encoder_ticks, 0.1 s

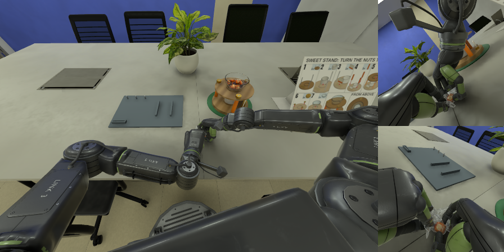R joints 73 70 -96 123 -121 35 -128, 410 -180 0, -11 33 -94, 95 32 0, 7, tips 19 31 107, 18 61 108, 6 44 65, -10 42 58, -21 41 53. L joints 66 4 -106 115 -10 -88 94, 385 -153 31, 50 -26 -83, -74 36 -56, 0, tips 14 -41 126, 17 -54 126, 6 -45 63, -10 -43 56, -22 -42 51. Torso joints 293. Base. Head -16 50. Camera 95 -23 506, 61 -17 -77, -27 -96 0
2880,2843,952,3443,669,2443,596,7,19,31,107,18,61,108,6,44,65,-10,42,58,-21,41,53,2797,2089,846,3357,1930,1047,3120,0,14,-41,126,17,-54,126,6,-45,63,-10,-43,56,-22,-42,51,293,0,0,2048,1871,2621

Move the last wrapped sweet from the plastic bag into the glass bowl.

2872,2846,950,3444,657,2437,598,0,18,35,104,19,56,105,6,44,65,-10,42,58,-21,41,53,2790,2086,847,3352,1932,1043,3121,0,18,-69,115,22,-26,113,6,-45,63,-10,-43,56,-21,-41,51,293,0,0,2048,1871,2621
